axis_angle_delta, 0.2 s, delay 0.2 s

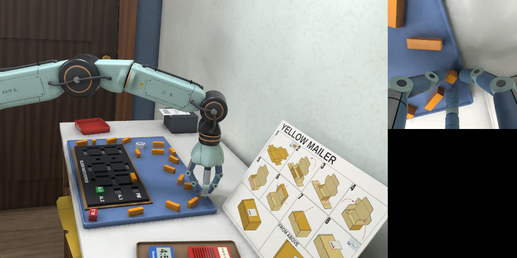R 658 -108 890, 0 0 -100, 80 -60 0, 23, tips 0 -19 147, 17 10 147, -17 10 147. Base. Camera 417 -1121 1463, 18 92 -35, 98 -15 10

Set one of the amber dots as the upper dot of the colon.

position: 0.0 0.0 -0.6; gripper: 0.0; thumb: 0.0 1.0 -0.1; index: -0.9 -0.5 -0.1; middle: 0.8 -0.5 -0.1
base: 0.0 0.0 0.0
